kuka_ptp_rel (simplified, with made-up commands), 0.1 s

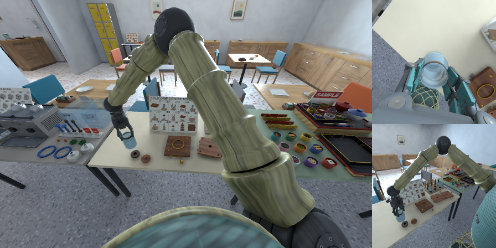R joints 125 0 32 88 -37 -46 46, 796 51 195, 2 1 -100, 0 -100 -1, 52. Torso joints 634. Base. Head -27 41. Camera 126 -38 771, 67 -34 -66, -45 -89 0

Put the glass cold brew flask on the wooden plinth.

PTP_REL {A1 1.10, A2 2.07, A3 -1.22, A4 2.64, A5 -0.86, A6 1.16, A7 -0.63}
GRIP(49.9)
SET_torso({t1 0.9})
